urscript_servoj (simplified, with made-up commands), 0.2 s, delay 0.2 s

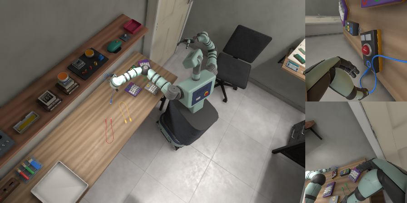R joints 71 66 1 127 -101 84 -101, 439 -98 303, -27 92 -28, 94 18 -30, 81, tips 13 -10 103, 18 89 104, 3 90 105. L joints 108 31 105 86 11 -134 -115, 591 570 88, 62 40 -68, -48 87 8, 38, tips 13 -14 105, 17 -65 105, 3 -64 105. Torso joints 100. Base. Camera -324 939 1533, 32 -35 -88, -57 -81 12
right: servoj([1.2355, 1.1491, 0.0166, 2.2121, -1.7610, 1.4646, -1.7678])
right: rq_move(0)
right: set_thumb([0.013, -0.010, 0.103])
right: set_index([0.018, 0.089, 0.104])
right: set_middle([0.003, 0.090, 0.105])
left: servoj([1.8913, 0.5351, 1.8303, 1.5036, 0.1963, -2.3424, -2.0060])
left: rq_move(134)
left: set_thumb([0.013, -0.014, 0.105])
left: set_index([0.017, -0.065, 0.105])
left: set_middle([0.003, -0.064, 0.105])
set_torso([0.100])
set_base([0.000, 0.000, 0.0000])

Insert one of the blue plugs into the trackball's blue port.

left: servoj([1.7863, 0.6279, 1.8403, 1.2842, 0.2221, -2.2606, -2.0095])
left: rq_move(157)
left: set_thumb([0.013, -0.017, 0.105])
left: set_index([0.017, -0.062, 0.105])
left: set_middle([0.003, -0.060, 0.105])
set_base([0.000, 0.000, -0.0001])
